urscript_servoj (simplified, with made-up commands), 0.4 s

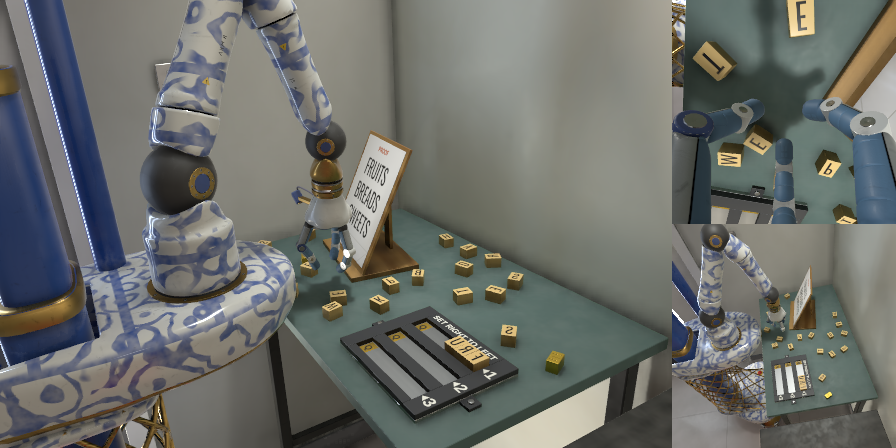R joints -27 21 -18 143 39 20 -14, 334 79 65, 0 11 -99, 98 -22 -3, 41, tips 0 -29 146, 24 14 146, -25 14 146. Torso joints 531. Base. Camera -68 -804 523, 40 84 -36, 89 -46 -8
servoj([-0.4731, 0.3683, -0.3094, 2.4955, 0.6862, 0.3496, -0.2510])
rq_move(182)
set_thumb([0.000, -0.029, 0.146])
set_index([0.024, 0.014, 0.146])
set_middle([-0.025, 0.014, 0.146])
set_torso([0.531])
set_base([0.000, 0.000, 0.0000])

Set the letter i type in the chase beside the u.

servoj([-1.0957, 0.4361, -0.4688, 2.4135, 0.6217, 0.3763, 0.5737])
rq_move(183)
set_middle([-0.024, 0.014, 0.146])
set_base([0.000, 0.000, 0.0001])
